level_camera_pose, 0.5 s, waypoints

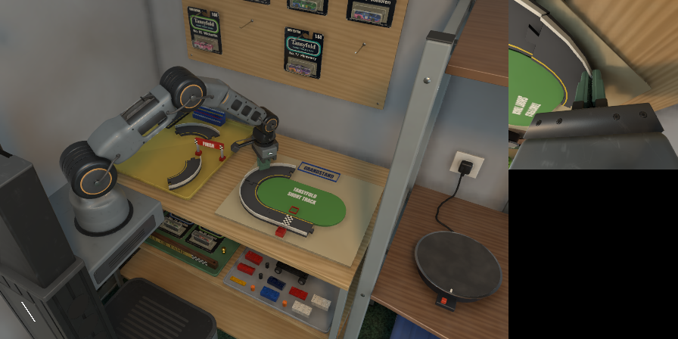R 31 939 1117, 0 100 0, -39 0 92, 4. Base. Camera 975, 0 65 76, 100 0 0
R508735529500600500461500592004 B500500500

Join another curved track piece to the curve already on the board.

R508736529500600500461500592015
